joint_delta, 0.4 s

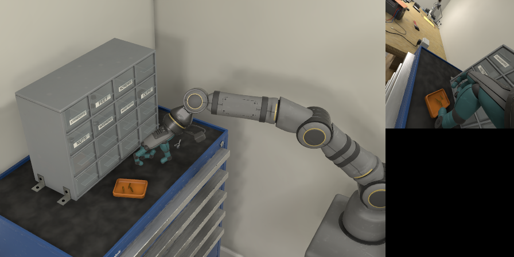R joints -22 42 -1 45 27 54 -40, 602 305 103, 10 11 -99, 59 79 15, 33, tips 13 8 92, 13 70 92, 6 37 62. Torso joints 494. Camera 0 1092 922, 42 -70 -58, -85 -52 1

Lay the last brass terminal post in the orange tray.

R505457503552503504498501t500500500i500500500m500500499
